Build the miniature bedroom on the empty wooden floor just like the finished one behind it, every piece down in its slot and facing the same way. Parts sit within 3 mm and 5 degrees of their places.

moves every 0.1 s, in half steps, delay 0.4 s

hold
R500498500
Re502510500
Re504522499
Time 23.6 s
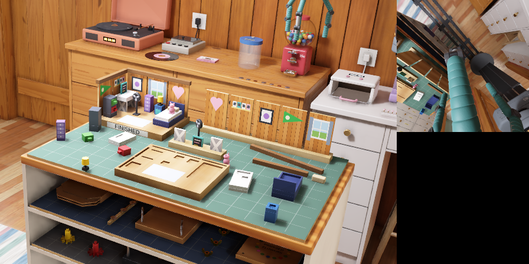C523 R590589680501600500544500590128e646505663

R500500500e504528501
R500500500e502526502
R500502500e500522500
Re500512500
hold
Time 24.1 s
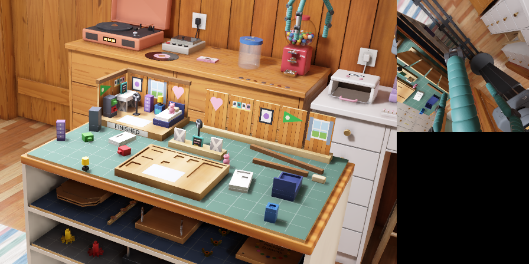C523 R590589680500600500544500590128e647509663

hold
hold
R500500500
B501500501
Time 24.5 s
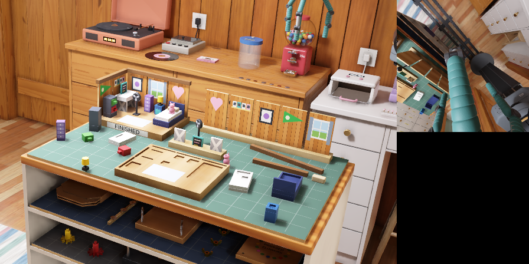C523 R590589680501600500544500590128e647512663

B505500504
B510500509
B515500514
B519500519
B524500523
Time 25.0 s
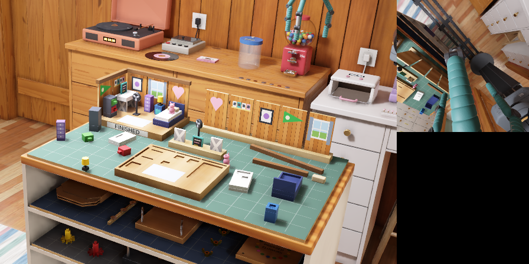C523 R590589680501600500544500590128e646512663

B529499527
B534498531
B539497535
B543496538
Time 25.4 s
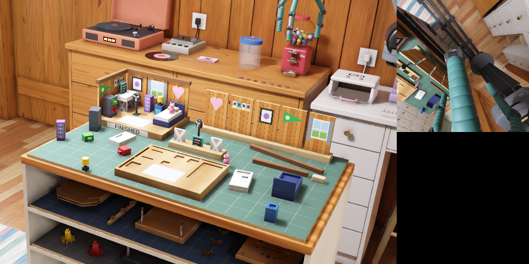C523 R581589676501600500539500592128e638512663

B547495542
B552492545
B555489548
B559487550
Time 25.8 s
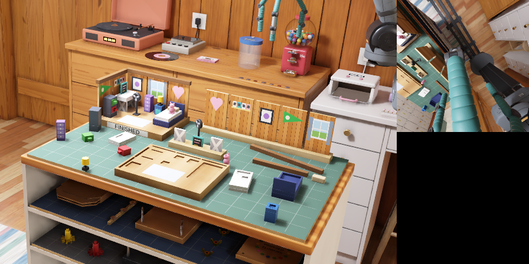C523 R563589670501600500529500596128e622512662

B561484552
B564480555
B565477557
B566474558
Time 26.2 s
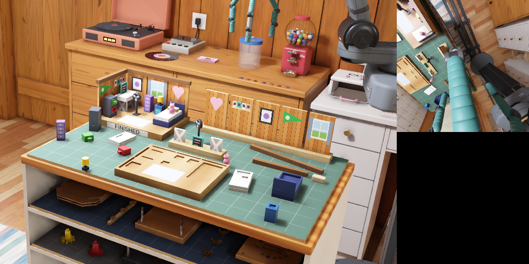C523 R541589661501600500515500599128e599512662

B566471558
B566467559
B564463560
B562461560
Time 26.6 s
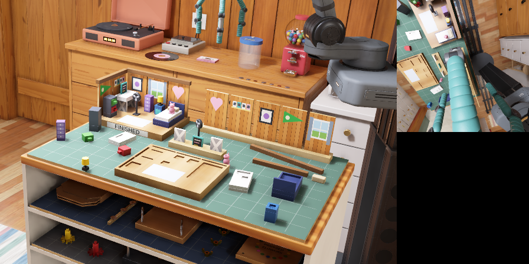C523 R516589651501600500498500600128e574512662

B560459559
B557457558
B554456557
B549455555
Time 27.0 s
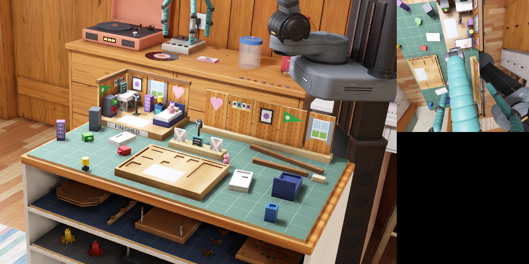C523 R494589641501600500480500598128e549512662

B545454553
B542455551
B538457549
B533459546
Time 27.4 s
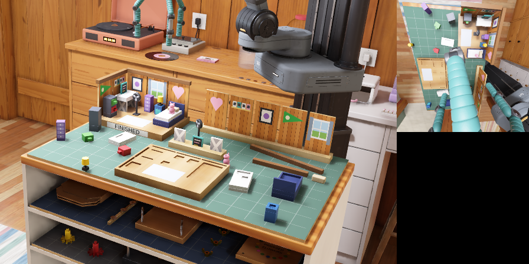C523 R477590633501600501463500593128e527512664

B528461543
B524463539
B521466536
B519470532
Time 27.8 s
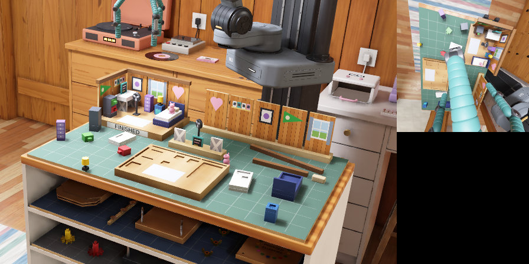C523 R466590628501600501450500587128e511512665

B515474528
B512477524
B509482520
B507486515
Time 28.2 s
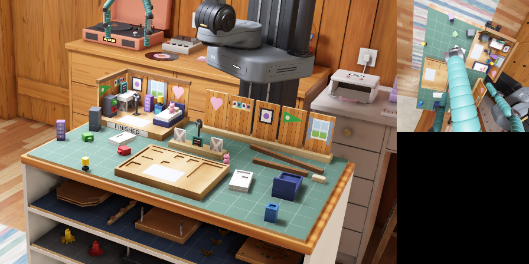C523 R460589625501600500441500580128e501512667

B505490510
B502494506
hold
hold
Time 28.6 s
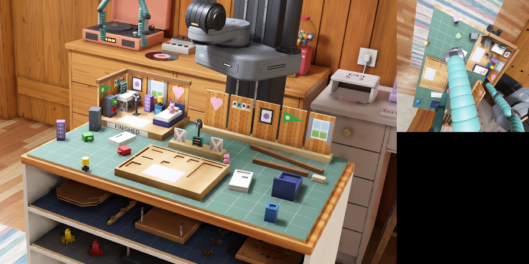C523 R458589623500600500436500577128e496512668

hold
hold
hold
hold
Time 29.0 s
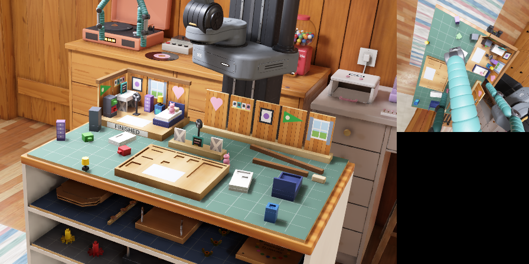C523 R458589623500600500435500576128e496512668

hold
hold
hold
hold
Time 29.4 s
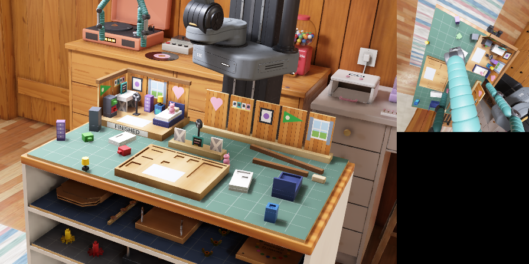C523 R458589623500600500435500576128e496512668

R495494505500506500500
R490492510500516500460
R473512521500536500460
R459536534500554500460
R449558542500566500460
R447568544500570500460
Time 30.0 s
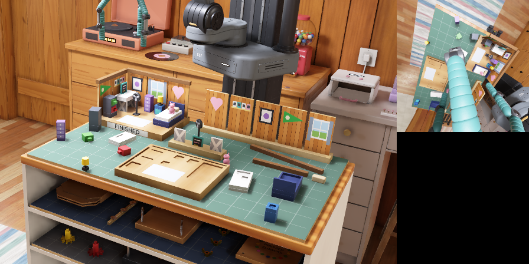C523 R457589623500600501437500578128e495512669

R447572544500572500460
R449574544500570502460
R449574544498570502467
R450574541498568502500
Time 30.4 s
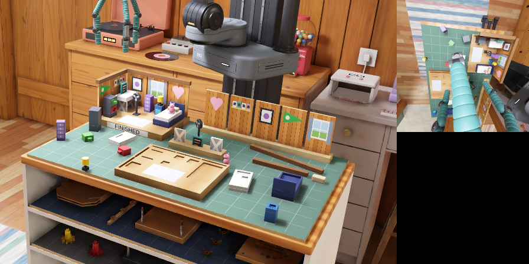C523 R448598631501600501475500597101e490513669

R454574537500560502500
R463572529500548502500
R475560519500532502500
R486544511500518502500
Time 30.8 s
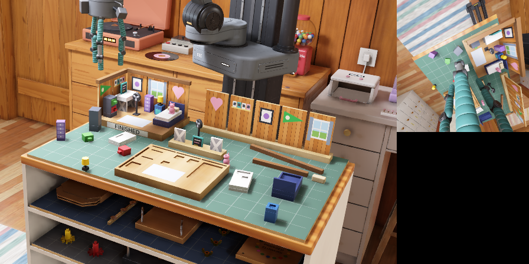C523 R437614640501600500528500596064e481516669

R495532505500510502500
R498522502
R498512500
hold
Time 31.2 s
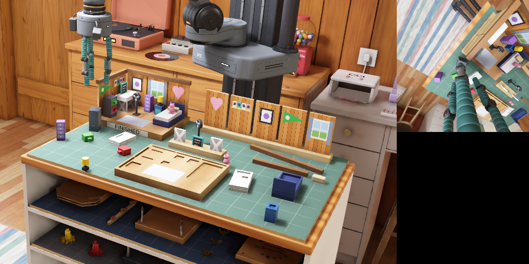C523 R430628646501600500557499582054e473521668

hold
hold
hold
R501508496
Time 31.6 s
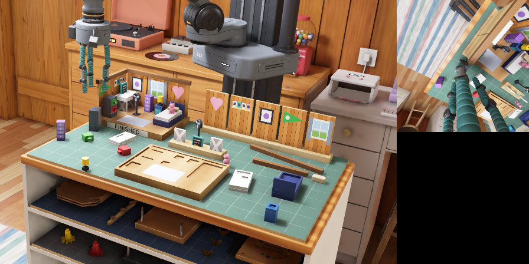C523 R430633647501600500559500580054e472522667

R503518491
R503532493
R500540498
R500544500
R500542498
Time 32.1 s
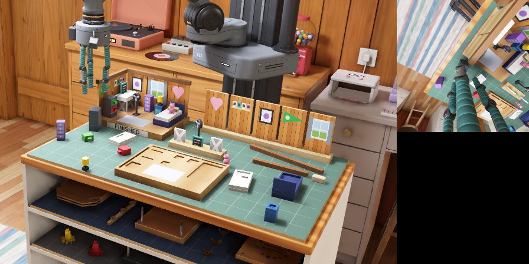C523 R430634646501600500559500581054e471523666

R500542498
R500542500
R498536502
R498528502500500500481
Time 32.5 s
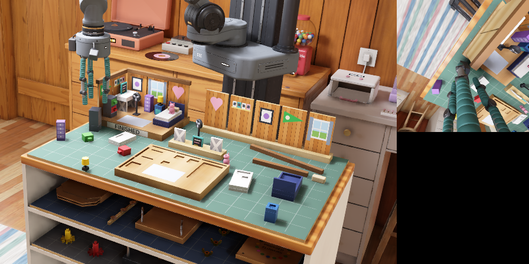C523 R430644645501600500559499581054e467527664

R500516500
R500506498
hold
R500500500
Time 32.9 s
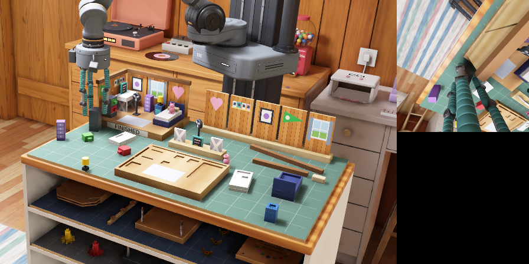C523 R430652646501600500559499581054e464532662

hold
R500498500500500500494
R500492500
R500484500
